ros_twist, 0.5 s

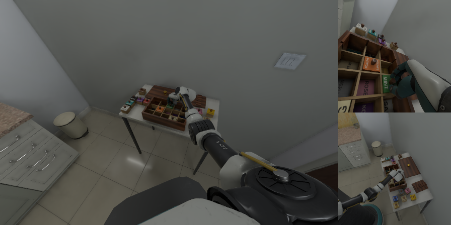R 686 -275 72, 18 13 -98, 91 37 22, 17, tips 14 31 124, 24 64 126, 6 62 125, -10 43 57, -22 41 51. Base. Camera 68 -32 699, 63 -23 -74, -35 -94 0

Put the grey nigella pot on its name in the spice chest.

twist: {linear: {x: -0.071, y: -0.057, z: 0.070}, angular: {x: -0.06, y: 0.07, z: 0.07}}
gripper: {position: 0.023}
thumb: {thumb_x: 0.002, thumb_y: 0.003, thumb_z: -0.001}
index: {index_x: 0.000, index_y: -0.002, index_z: -0.002}
middle: {middle_x: 0.000, middle_y: 0.002, middle_z: 0.000}
ring: {ring_x: 0.000, ring_y: -0.001, ring_z: 0.010}
little: {little_x: 0.001, little_y: -0.004, little_z: 0.010}
cmd_vel: {linear: {x: 0.000, y: 0.000}, angular: {z: 0.000}}
